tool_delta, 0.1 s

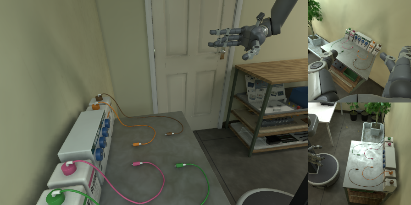R 322 138 712, -85 24 -47, -53 -27 81, 126, tips 0 -77 176, 30 119 162, 0 72 178, -30 119 162. Camera 509, -3 47 88, 100 6 0

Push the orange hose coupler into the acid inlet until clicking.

R505499546497483504485t500506500i500505495m500488500r500505495
